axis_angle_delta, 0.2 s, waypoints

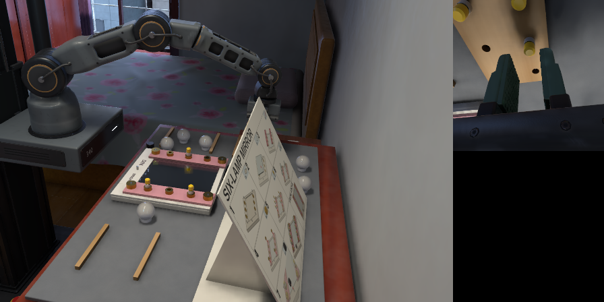R 649 155 76, -1 0 -100, 100 0 -1, 25. Base. Camera 716 -966 599, -13 87 -47, 98 18 6

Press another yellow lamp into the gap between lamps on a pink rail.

position: 0.1 0.0 -0.7; rotation: 0.39 -0.45 -0.80 0.6
base: 0.0 0.0 0.0
